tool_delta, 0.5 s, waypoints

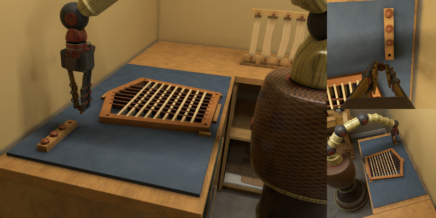R -254 438 958, 0 100 0, -96 0 27, 21. Base. Camera 537, 2 42 91, 100 -4 0

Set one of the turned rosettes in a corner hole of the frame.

R450434508501500500479 B500500500
